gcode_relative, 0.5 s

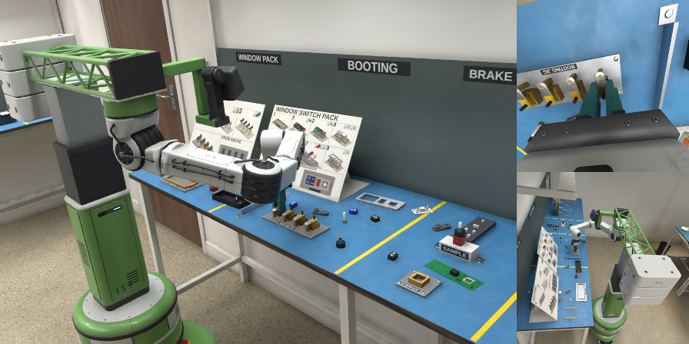R 445 390 890, 1 0 -100, -100 1 -1, 15. Base. Camera 1516 -553 1581, -72 59 -37, 66 75 -10

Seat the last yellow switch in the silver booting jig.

G91 G1 X0.0 Y0.1 Z2.2 A0.0 B0.0 C0.0 S54.2
